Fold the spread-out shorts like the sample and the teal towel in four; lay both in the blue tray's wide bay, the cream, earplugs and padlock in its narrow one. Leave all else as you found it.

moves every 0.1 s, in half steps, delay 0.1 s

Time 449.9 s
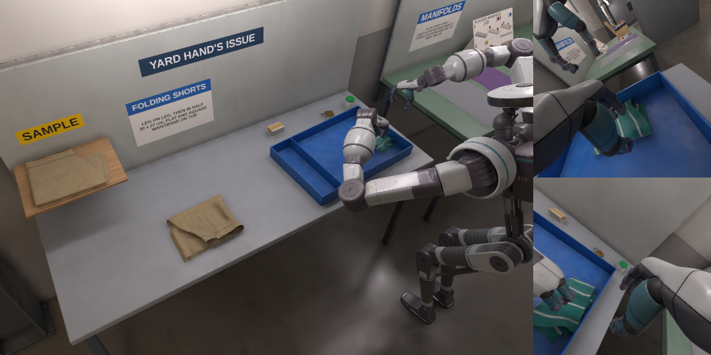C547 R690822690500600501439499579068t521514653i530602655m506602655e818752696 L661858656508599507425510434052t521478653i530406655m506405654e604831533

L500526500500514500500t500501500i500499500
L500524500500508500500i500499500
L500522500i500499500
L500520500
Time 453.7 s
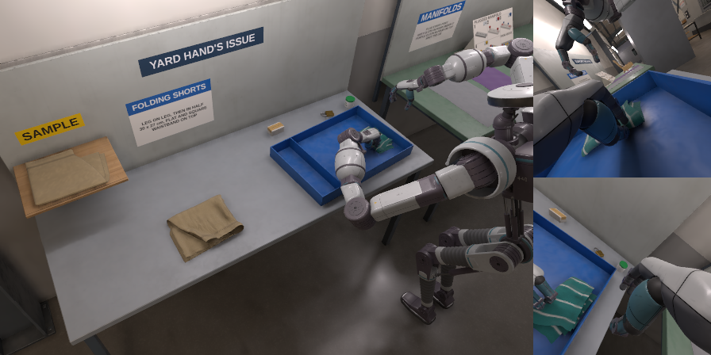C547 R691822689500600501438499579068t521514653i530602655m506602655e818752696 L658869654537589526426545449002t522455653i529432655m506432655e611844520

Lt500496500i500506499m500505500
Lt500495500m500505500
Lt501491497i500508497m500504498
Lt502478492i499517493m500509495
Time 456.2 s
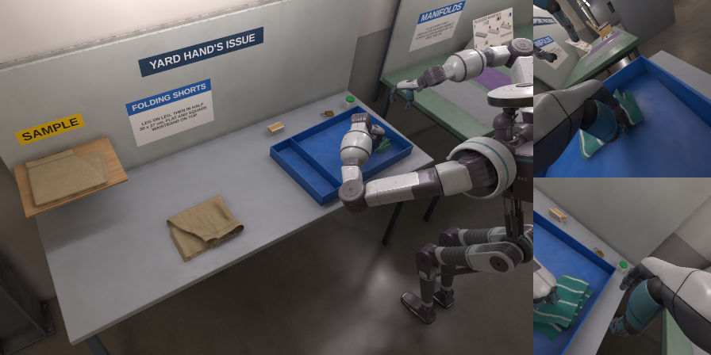C547 R691822690500600501439499579068t521514653i530602655m506602655e818752696 L656869652503600502418503443001t521453654i530431654m506431655e604831533

L494498497497500503500t500504500i500497501m500496500
L493500495t500501500i501500500m500499500
L494500497t500505499i500496499m500495500
L494500497t500501500i500500499m500499500
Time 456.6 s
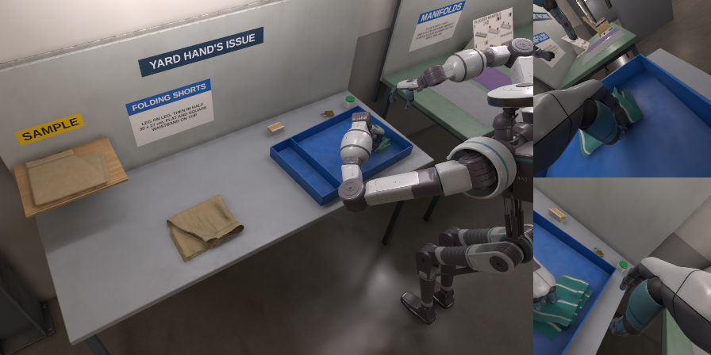C547 R691822690500600501438499579068t521514653i530602655m506602655e818752696 L655868652500600500418500443007t521456654i530428655m506428655e604830533

L496490498500498500500t500504500i500497500m500497500
L497482497500496500500t500502500
L499474499500494500500t500505500i500495500m500495500
L499474499500492500500t500501500i500499500m500499500
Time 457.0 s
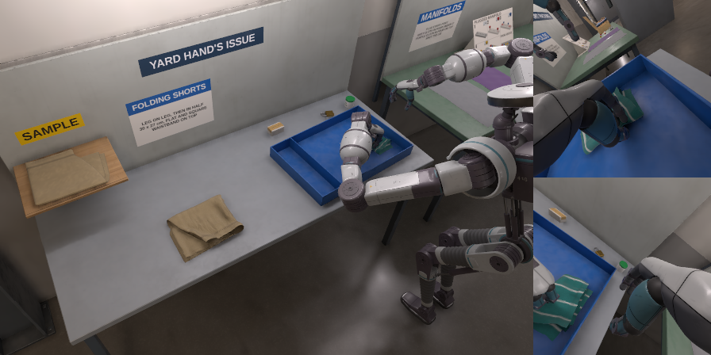C547 R691822690500600501439499579068t521514653i530602655m506602655e818752696 L654867651500600500418500442013t521459653i530426654m506425654e603829533

L500470500500492500500t500504500i500496500m500496500
L499470499500490500500t500501500i500498500m500499500
L499470499500488500500t500505500i500495500m500495500
L499470499500484500500t501501500i500499500m500499500
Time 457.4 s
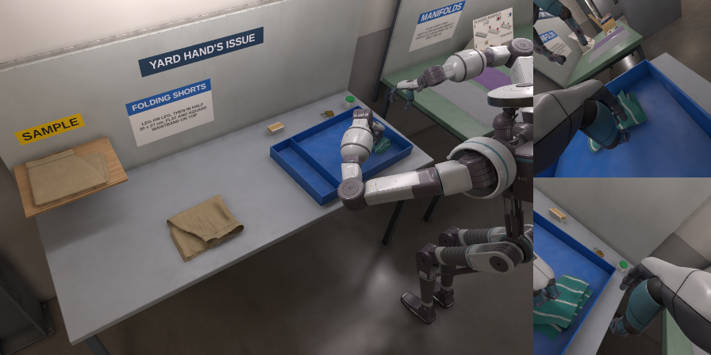C547 R691822690500600501439499579068t521514653i530602655m506602655e818752696 L654861651500600500422500438020t521462653i530422654m506422654e602827532

L500468500500478500500t501504500i500496500m500496500
L497466500500472500500t500501500i500499500m500499500
L497466500500470500500t500505500i500495500m500495500e489480485
L496466501500468500500t500502500i500499500m500499500
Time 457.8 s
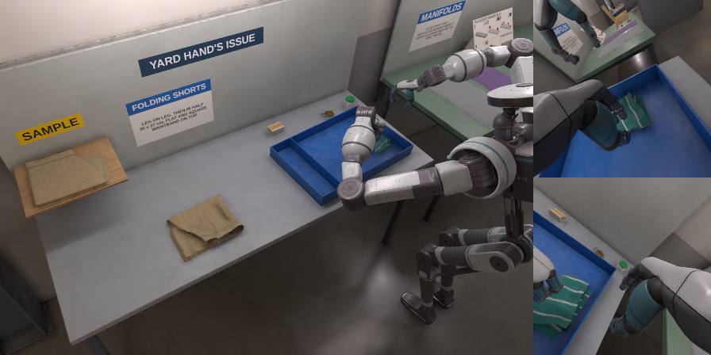C547 R691822690500600501438499579068t521514653i530602655m506602655e818752696 L654855651500600500432500427027t521465653i530418654m506418654e601825530

L496466501500468500500t500505500i500496500m500496500
L496466501500466500500t500501500i500499500m500499500
L494464503500466500500t500504500i500496500m500496500
L496464504500464500500t500501500i500499500m500499500
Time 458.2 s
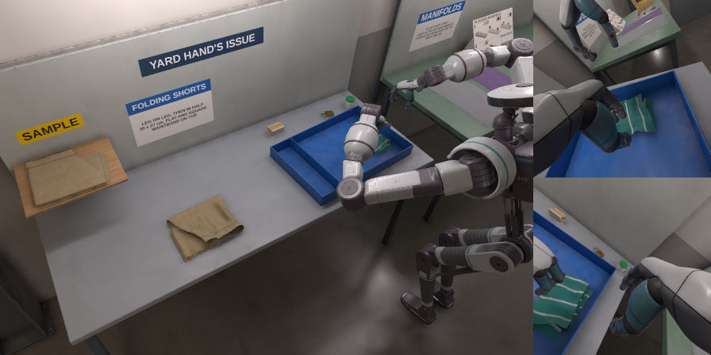C547 R691822690500600501438499579068t521514653i530602655m506602655e818752696 L653848651500600499450500413034t521469653i530415654m506415655e600822528

L494464505500464500500t500504500i500496500m500496500
L496466504500466500500t500501500i500499500m500499500
L494468505500466500500t500505500i500496500m500496500
L494468505500466500500t500501500i500499500m500499500
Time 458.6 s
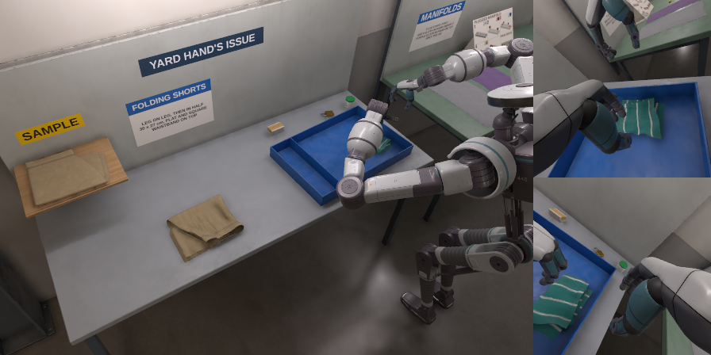C547 R691822690500600501439499579068t521514653i530602655m506602655e818752696 L651841652500600499473500404040t521472653i530412654m506412655e599819529

L493468507500464500500t500504500i500496500m500496500
L491468508500466500500t500501500i500499500m500499500
L493472510500466500500t500505500i500496500m500496500
L491472508500468500500t501501500i500499500m500499500
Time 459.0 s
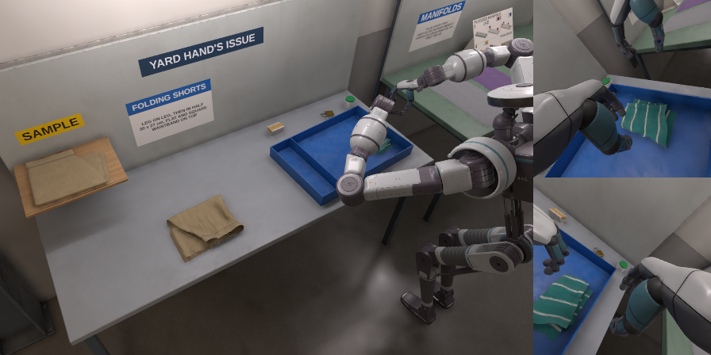C547 R691822689500600501439499579068t521514653i530602655m506602655e818752696 L650835653501600500497500400046t521475653i530409655m506409655e598818532

L491476508500468503500t501504500i500496500m500496500
L491476508500470503500t500501500i500499500m500499500
L494478508499472501500t500504500i500496500m500496500e500488530
L494478508500472500500t500501500i500499500m500499500e500486527
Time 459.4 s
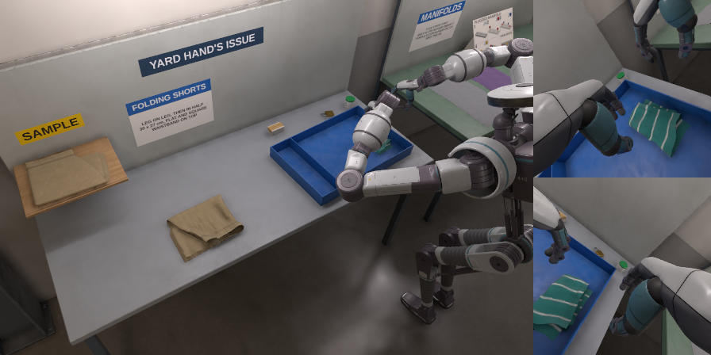C547 R691822689500600501439499579068t521514653i530602655m506602655e818752696 L648829655500600500520500402052t521478653i530406655m505406655e599817537

L493482507500474500500t500504500i500496500m500496500
L494484508500476500500t500501500i500499500m500499500
L494486508499478501500t500505500i500496500m500496500
L494486508499478501500t500501500i500499500m500499500
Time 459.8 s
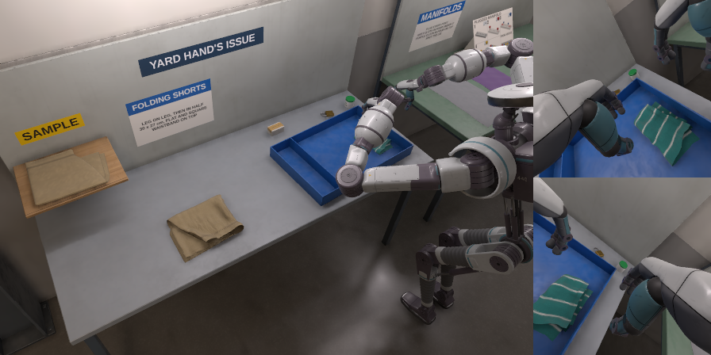C547 R691822689500600501439499579068t521514653i530602655m506602655e818752696 L647825657501600500537500407058t521481653i530403655m505402655e599815542

L493488507499480501500t500504500i500496500m500496500
L494488505500484500500t500504500i500496500m500497500
L496494504500490500500
hold
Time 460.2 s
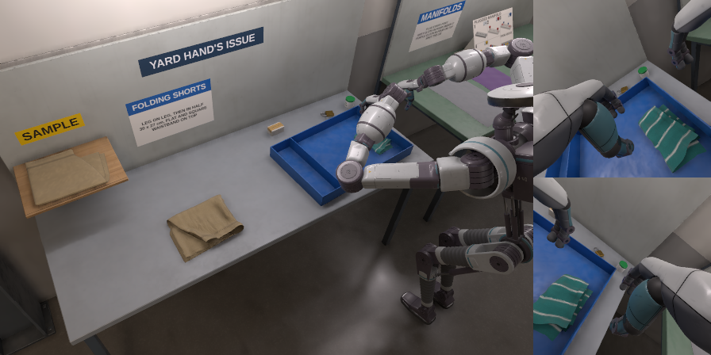C547 R691822690500600501439499579068t521514653i530602655m506602655e818752696 L645823658500600500550500413064t521484653i530399655m505399655e600814547

hold
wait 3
B500502500
B500504500
B500505500
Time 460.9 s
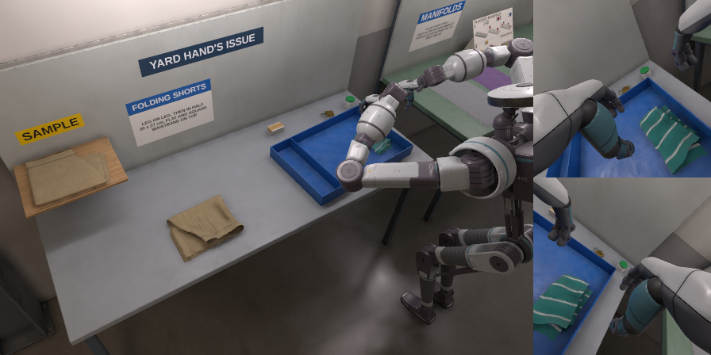C547 R691822689500600501438499579068t521514653i530602655m506602655e818752696 L645823658500600500551500414068t521486653i530398655m505398655e600814547

B501506500
B501508500
B501510500
B500511500
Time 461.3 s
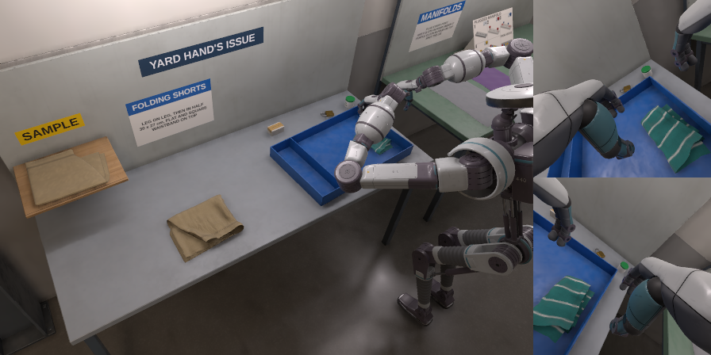C547 R688822688500600501438499579068t521514653i530602655m506602655e816752694 L643823657500600500551500414068t521486653i530398655m505398655e598814546

B501512500
B501514500
B501515500
B501517500
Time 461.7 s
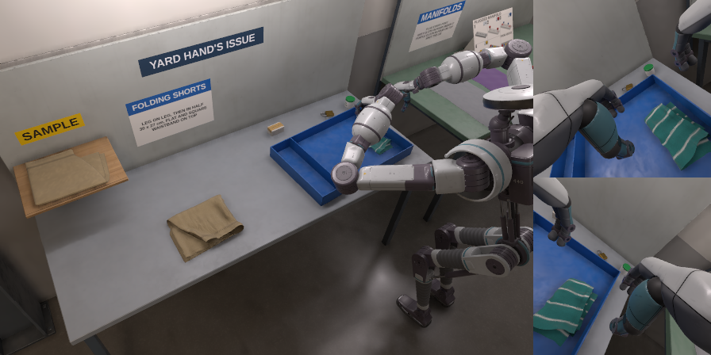C547 R684822686500600501438499579068t521514653i530602655m506602655e812752692 L639822654500600500551500414068t521486653i530398655m505398655e594814544

B501518500
B501520500
B501521501
B502522501
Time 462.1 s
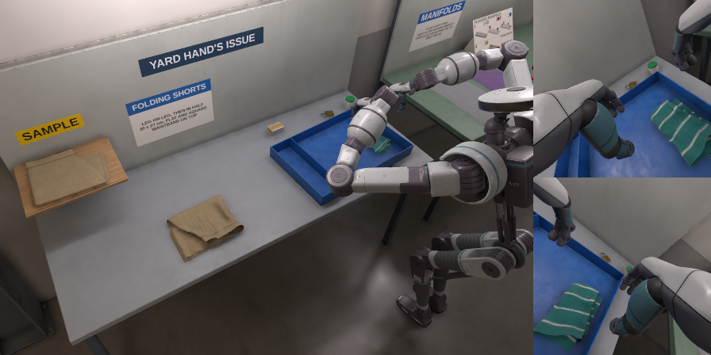C547 R678822682500600501438499579068t521514653i530602655m506602655e806752688 L633823651500600500551500414068t521486653i530398655m505398655e587814540

B502523500
B502525500
B502526500
B502527500
